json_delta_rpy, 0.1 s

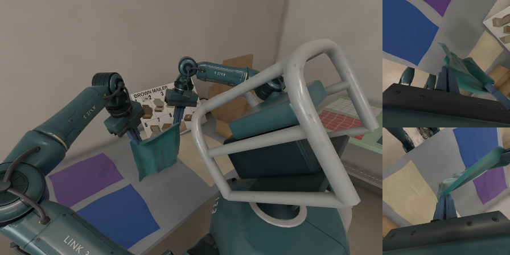R 473 -106 265, 7 23 -97, 31 92 24, 2. L 469 65 266, 7 -24 -97, 29 -92 25, 2. Base. Camera -46 271 624, 65 -56 -52, -66 -75 -2

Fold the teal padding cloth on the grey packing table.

{"right": {"grip": 0.00}, "left": {"grip": 0.00}}
